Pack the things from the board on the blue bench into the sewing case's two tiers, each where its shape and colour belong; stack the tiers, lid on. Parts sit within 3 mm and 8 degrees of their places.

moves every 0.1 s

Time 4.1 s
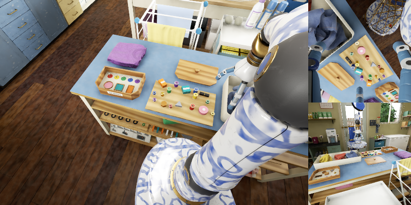C557 R579615343500600499401500490142t500418647i571541647m429541647e538525278

hold
R495500494500496500500t500506500i495497500m505497500
R488500486500490500500t500512500i490494500m510494500
R480499477500482500500t500511500i490494500m510494500
R475499471500475500500t500509499i491495499m509495499
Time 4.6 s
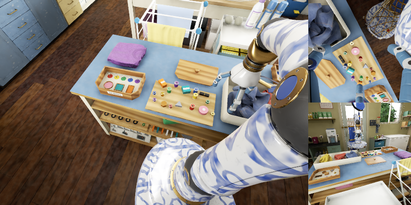C557 R573615336501600500404500471124t500430647i560535647m440535647e540524269

R476500473500477500500t500506500i491495500m509495500
R483500480500484501500t500505500i490495500m510495500
R491500489500492501500t500506500i490494500m510494500
R496500496t500507500i490494500m510494500
Rt500508500i492495500m508495500
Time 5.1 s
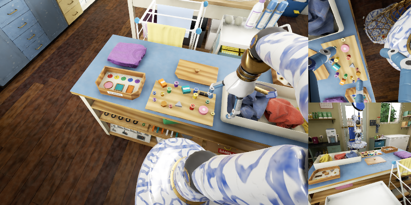C557 R566615329500600500412500453095t500440647i546527647m454527647e543526255

Rt500508500i496498500m504498500
Rt500508500i497498500m503498500
Rt500498500 B501500498
Rt500506500i486492498m514492498 B504502489
Rt500501500i499500500m501500500 B511506473
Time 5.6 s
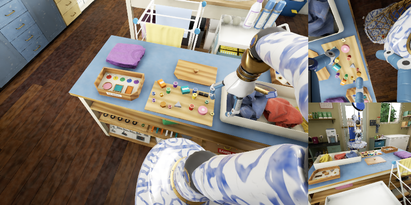C557 R566615329500600500412500453076t500448647i537521646m463521646e543526255

Rt500504500i502501500m498501500 B518509457
Rt500502500 B524511443
B527513434
B529514429
B529513430
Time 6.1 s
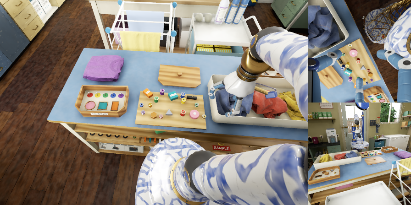C557 R566615329500600500412500453081t500451647i542524647m458524647e544526254

B527512434
B523511444
B517509458
B511506473
hold
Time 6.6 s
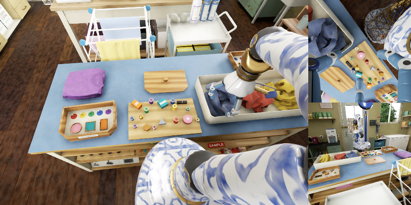C557 R566615329500600500412500453081t500451647i542524647m458524647e543526255

hold
hold
hold
R494508503500509500500t500501500i499500500m501499500
R488517506500519500500t500507500i494497500m506497500
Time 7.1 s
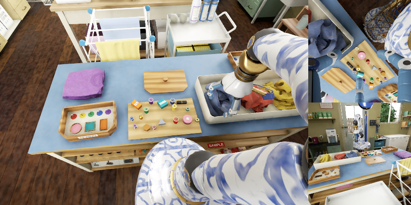C557 R566616329500600500410500457081t500451647i542524647m458524647e542525256

R483524509500531500500t500512500i491495500m509495500
R482527510500538500500t500508499i490494499m510495499
R482527509500543500500t500501500i499499500m501499500
R482525508500543501500t500501500i499499500m501499500
R483525508501544501500t500512498i487493497m513492497
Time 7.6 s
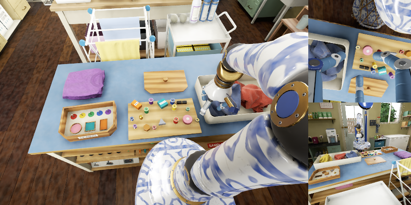C557 R556631334500600500404500529063t500460647i534519646m466519646e538524267

R485524508501543500500t500502500i498499500m502499500
R485524507500543500500t500505499i494496499m506496499
R485524507500543501500t500496501i506503502m494503502
R485526507500543501500i504502501
R485527507500543501500m496503501
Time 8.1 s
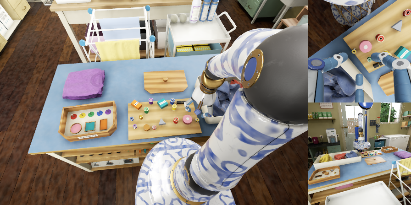C557 R548644338500600499452501588057t500463647i531518647m468518647e536525279

R486530507500543500500
R487534506501542500500
R491537504501532500500
R496536502501520501500
R499528501500509501500
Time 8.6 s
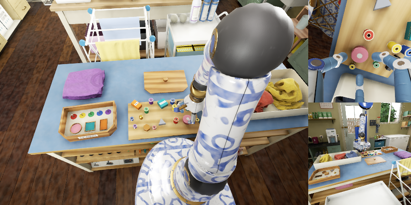C557 R543662340500600500506500600058t500463647i532518647m468519647e531529298

R500519500
R500509499
hold
R500500500501500500500
hold
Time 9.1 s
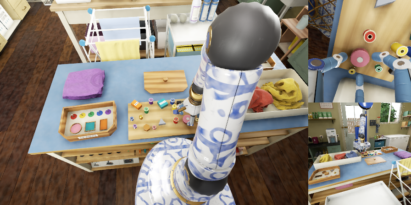C557 R543666340500600500507500600058t500463647i532518647m468519647e531531303

hold
R501508501
R502516503
R502518503
R501514501
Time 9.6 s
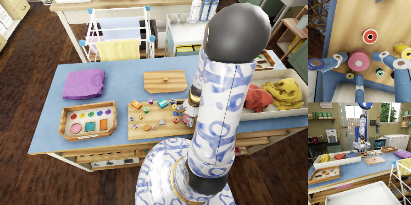C557 R544672341500600500507500600058t500463647i532518647m468519647e532534309

R500508499
hold
hold
hold
Rt500505500i496498500m505497500
hold
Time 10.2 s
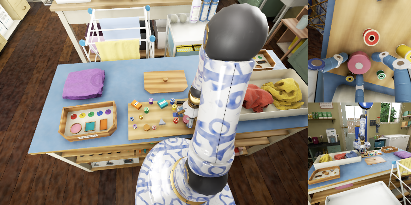C557 R544673341500600500507500600054t500465647i531517647m470518647e533535311

Rt500505500i496498500
Rt500505500i496498500m505497500
Rt500505500i496498500m505497500
Rt500500499i499499500m501499500
Rt500503499i496497499m505497498
Rt500507498i491495497m509495496
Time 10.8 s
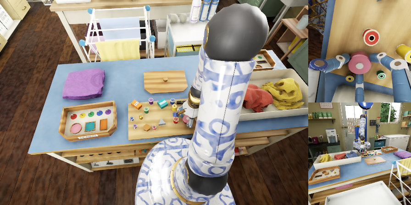C557 R544673341500600500507500600046t500469647i528515647m474515647e533535311

Rt500510497i488494495m512493495
hold
Ri489494496
hold
hold
R500488500
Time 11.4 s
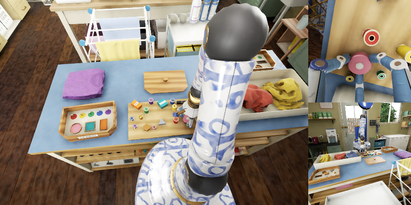C557 R544673341500600500507500600045t500470646i527515646m474515646e533535311

R500475500
R499460500
R495451500
R477456498
R456470495499501500500
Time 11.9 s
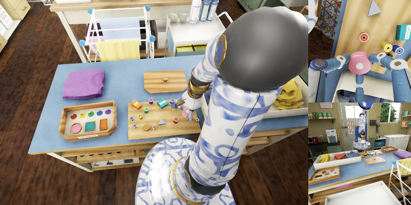C557 R537652341500600501507499600045t500470646i527515646m474515646e531527291

R442485494499502500500
R438493494500503500500
R437497494
R436499494499502501500
R436500493499503501500
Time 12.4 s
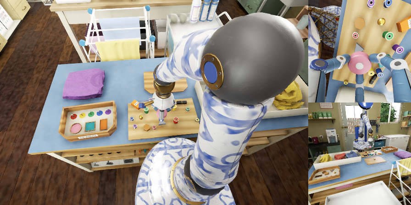C557 R506649338501600500511500599045t500470646i527515646m474515646e525526286

R435500493500503501500
R436500493500503501500
R435501493500503502500
R435501493499503502500e469509507
R436500493499503501500
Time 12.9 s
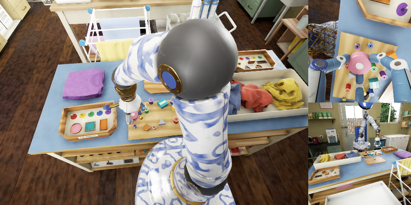C557 R473650335501600500517500599045t500470646i527515646m474515646e512530290

R436500493500502501500
R436500493500503501500
R436500493500503501500
R436501493500503501500
R436501493
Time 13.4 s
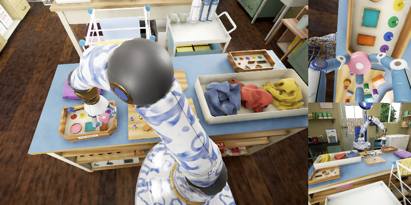C557 R440650332501600500522500598045t500470646i527515646m474515646e495538292

R436501493500502501500
R437502494500503501500
R437505494500503502500
R440513494500502502500
R446521494500502501500
